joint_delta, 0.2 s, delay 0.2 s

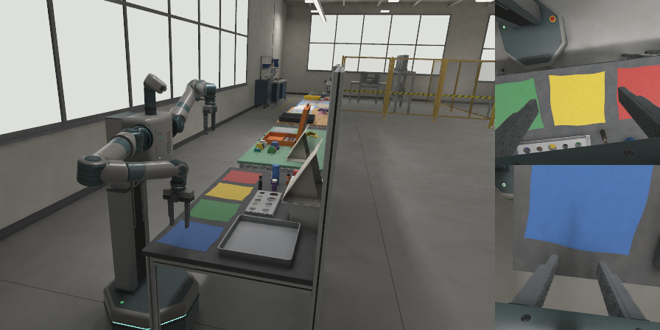R joints 82 82 -91 134 -97 84 -35, 391 -415 119, 0 0 -100, 100 -5 0, 62. L joints 11 115 25 144 -46 90 -123, 266 353 388, 0 0 -100, 0 100 0, 128. Torso joints 738. Base. Camera 990 -1729 832, -21 93 -29, 97 23 3

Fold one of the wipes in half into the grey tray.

R497503500497497498502497 B500500500
